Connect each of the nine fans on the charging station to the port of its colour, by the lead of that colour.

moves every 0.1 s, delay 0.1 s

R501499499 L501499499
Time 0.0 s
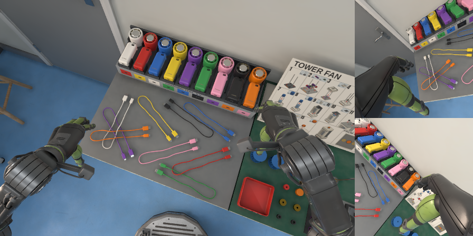C572 R555649291501600500509500600096t515488623i521606624m504606625r487607622l472604602e591648222 L435667284500600500490500401096t515512623i521394624m504394625r487393622l472396602e381660222

Lm500502500
Li498500500m500519499r500511501l500502501
Li496500500m500544485r500542494l502524507
Li495500500m502555462r502563467l506554496
Lm502540457r503550448l507561468
Li498500500m502517470l505538455
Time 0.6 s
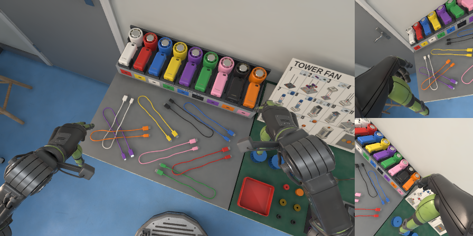C572 R555649292501600499509500600096t515488623i521606624m504606625r487607622l472604602e591648222 L435667284500600500490500401073t515512623i516395624m505453591r489457590l477451597e381660222

Lm501504487l501511465
Lm500501494l500500486
Lm500500495r500499495l501500495
Rm500498500 Ll501499497
Ri498500500m500481499r500489501l500498501 Lr500500498l501500498
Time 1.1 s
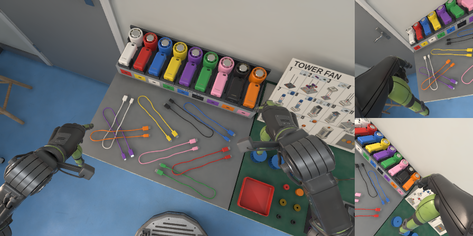C572 R555649292501600499509500600096t515488623i521606624m504606625r487607622l472604602e591648222 L435667284500600500490500401072t515512623i515394624m506456575r490460567l479462561e381660222

Ri496500500m500456485r500458494l502476507 Lr500500499l500499499
Ri495500500m502445462r502437467l506446496
Rm502460457r503450448l507439468
Ri498500500m502483469l505462455
Rl501489465
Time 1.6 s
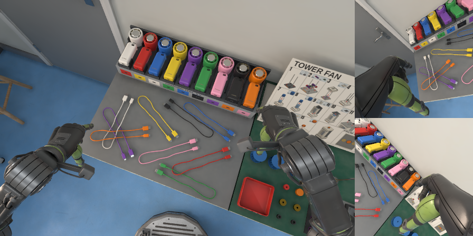C572 R555649292501600499509500600071t515488623i516604624m506544582r490540575l479538577e591648222 L435667284500600500490500401072t515512623i515394624m506456574r490460566l479461560e381660222

Rm500499494l500500486
Rm500500496r500501495l501500495
R500496498l501501497 L500496499
R500490498r500500498l501500498e500491500 L500489499e500491500
R500482499r500500499l500501499e500483500 L501481498e500482500
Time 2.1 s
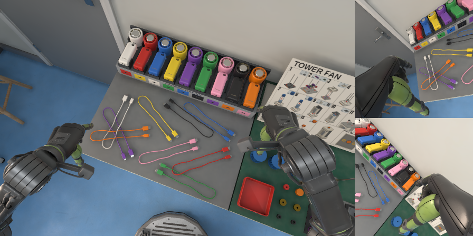C572 R555647291501600499509501600072t515488623i515605624m506544575r490540567l479538560e591647222 L434665285500600500490500401072t515512623i515394624m506456574r490460566l479461560e381659222

R501475499e499478500 L501475498e501478501
R501475499e498477500 L501475499e501478501
R501477499e499478500 L501477499e501479501
R500478499e500480500 L501478499e500480500
R501482498e502482501 L500482499e499481499
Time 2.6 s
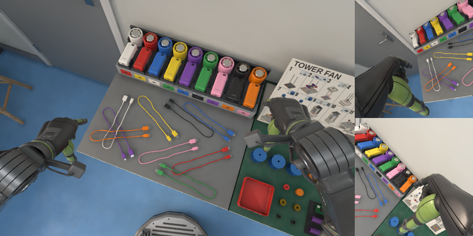C572 R555634292501600499509500600072t515488623i515606624m506544575r490540566l479539560e590634222 L435652284500600500490500401072t515512623i515394624m506456574r490460566l479461560e381647223

R501489498e503489500 L500489499e498487499
hold
hold
R500499499
hold
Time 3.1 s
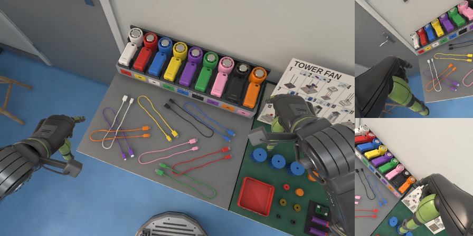C572 R555632292501600499509500600072t515488623i515606624m506544575r490540566l479539560e591632222 L434650285500600500490500401072t515512623i515394624m506456574r490460566l479461560e381643222

hold
B500500494
B500500480
B500500462
B500500448
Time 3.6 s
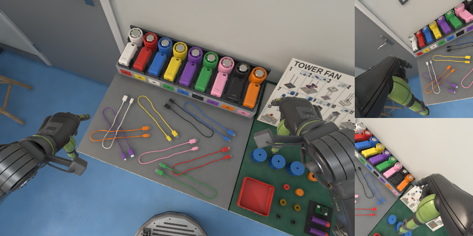C572 R563632288501600499515500599072t515488623i515606624m506544575r490540566l479539560e594631216 L442650288500600500484500401072t515512623i515394624m506456574r490460566l479461560e385643229

B500500442
B500500444
B500500453
B500500468
B500501487
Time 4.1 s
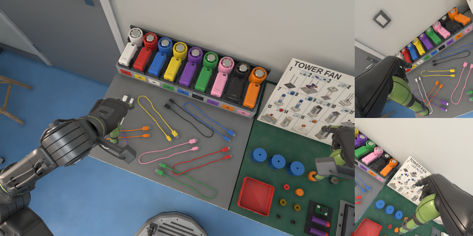C572 R587632272500600499534500594072t515488623i515606624m506544575r490540566l479539560e604632196 L468649295500600500466500406072t515512623i515394624m506456574r490460566l479461560e400643248

B500506499
B500517502
B500529501
B500540500
B500548500
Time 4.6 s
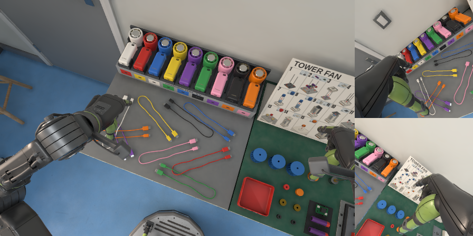C572 R576632276500600500534500594072t515488623i515606624m506544575r490540566l479539560e592631200 L457649299499600500465500406072t515512623i515394624m506456574r490460566l479461560e389644252

B500554500
B500557501
B500557501
B500555501
B500550500
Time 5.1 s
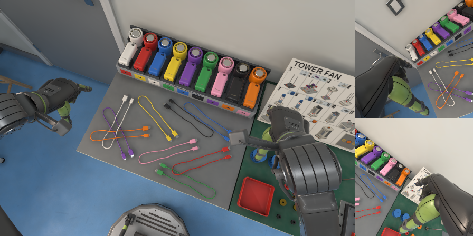C572 R546632287501600499533500594072t515488623i515606624m506544575r490540566l479539560e564631210 L427650310500600500466500406072t515512623i515394624m506456574r490460566l479461560e360643262

B500542500
B500533500
B500523501
B500511500
B504502500
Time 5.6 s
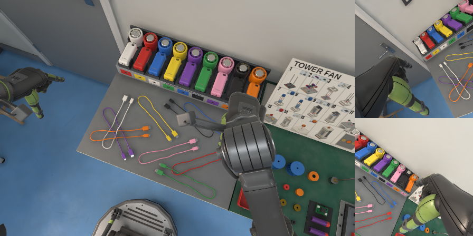C572 R530632293501600499533500594072t515488623i515606624m506544575r490540566l479539560e549632216 L411650315500600500466500406072t515512623i515394624m506456574r490460566l479461560e345643268

B513499500
B525499500
B536500500
B545501500
B550501499
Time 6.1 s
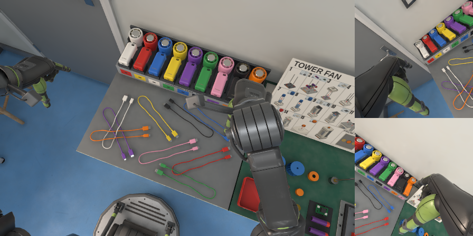C572 R536632306500600500533500594072t515488623i515606624m506544575r490540566l479539560e554632230 L417649329500600500466500406072t515512623i515394624m506456574r490460566l479461560e350643282

B552500499
B550500499
B547500500
B540500500
B531500500
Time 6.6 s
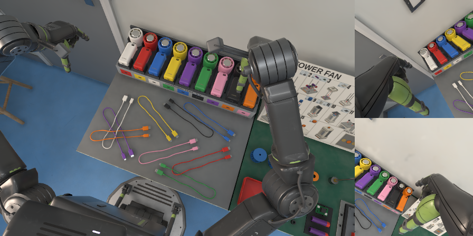C572 R546632332500600499534501594072t515488623i515606624m506544575r490540566l479539560e563631255 L427650355500600500466499406072t515512623i515394624m506456574r490460566l479461560e359643307

B520500499
B508500499
hold
hold
hold
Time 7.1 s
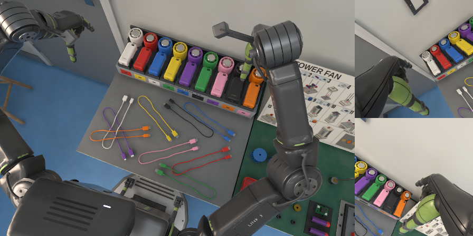C572 R547631335500600500534500594072t515488623i515606624m506544575r490540566l479539560e565631259 L428649358500600500465500406072t515512623i515394624m506456574r490460566l479461560e361643312

hold
hold
hold
hold
hold
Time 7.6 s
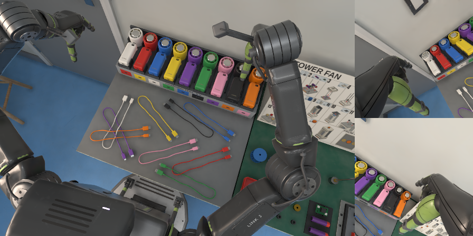C572 R547632337500600499534501594072t515488623i515606624m506544575r490540566l479539560e565631260 L429650360500600500465500406072t515512623i515394624m506456574r490460566l479461560e361643312

R500499498 L500499498
R499500500500500501500
R498501501500499502500
R495501501501498504500
R493501500502498505500e502500499
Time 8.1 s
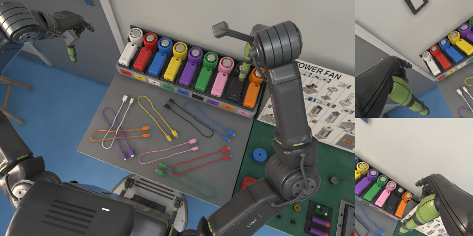C572 R546633337497600500532501595072t515488623i515606624m506544575r490540566l479539560e565632260 L429650360500600500465500406072t515512623i515394624m506456574r490460566l479461560e361643312

R491501500502498507500e503500496
R488501500502497509500e503501497
R486502501501497511500e503502498
R484502501502497513500e504502498
R482501500502496515500e505504496
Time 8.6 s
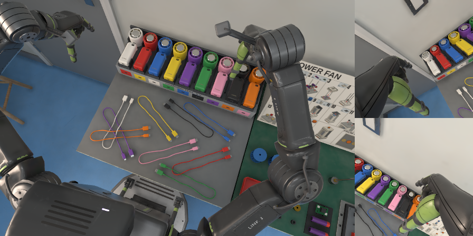C572 R538634338479598502527504596072t515488623i515606624m506544575r490540566l479539560e567633258 L429650359500600500465500406072t515512623i515394624m506456574r490460566l479461560e361643312

R479499499502496517500e505504496
R477497498501497519500e505504496
R476495497501497521500e506505495
R475493496500497524500e506505496
R476489495499498526500e507505494
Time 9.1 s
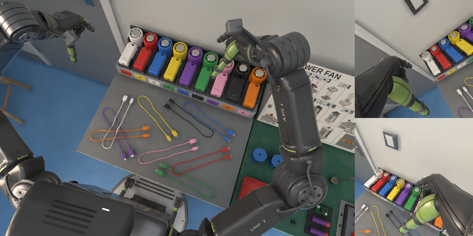C572 R525632338448585502519510598072t515488623i515606624m506544575r490540566l479539560e569635256 L429650359500600500465500406072t515512623i515394624m506456574r490460566l479461560e361643312

R477485494498498528500e507506493
R478482493497499530500e507506493
R481478492496500532500e508507492
R485473491494500534500e508507492
R490469492492501535500e507506493
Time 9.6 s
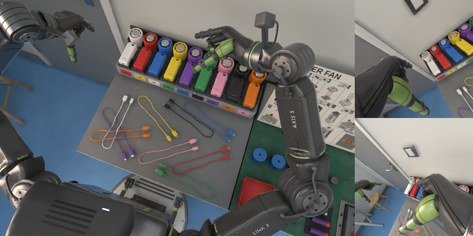C572 R511620334407538496506526596072t515488623i515606624m506544575r490540566l479539560e574638251 L429650359500600500465500406072t515512623i515394624m506456574r490460566l479461560e361643312

R496466494490501537500e507507492
R503465496488502539500e508509490
R511464498487503540500e508508490
R519465500485503541500e508508489
R529468504482503543500e508508489
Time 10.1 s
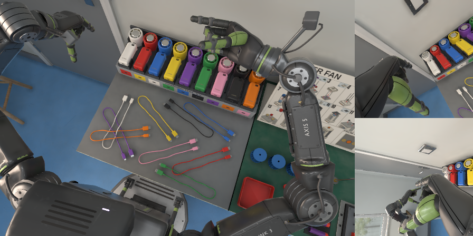C572 R514598333407464501484546587072t515488623i515606624m506544575r490540566l479539560e578642245 L429650359500600500465500406072t515512623i515394624m506456574r490460566l479461560e361643312

R537473508480503543500e507508489
R543479511479503544500e507509488
R549487514478503545500e507509488
R553495517477503545500e506507489
R552502520477504545500e504505492
